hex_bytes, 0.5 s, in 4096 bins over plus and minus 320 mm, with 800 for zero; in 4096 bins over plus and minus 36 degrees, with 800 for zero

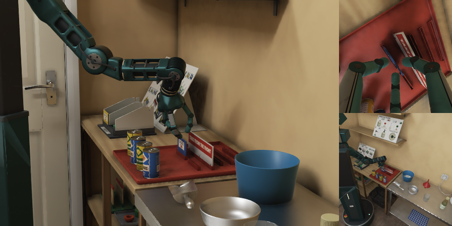R 41 493 1912, 31 94 11, 72 -15 -68, 31, tips 0 -24 152, 21 12 153, -21 12 153. Base. Camera 587, 0 22 98, 100 -1 0

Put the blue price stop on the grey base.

7C57EB8A0800800800CA4800800800800800800800800800800800800
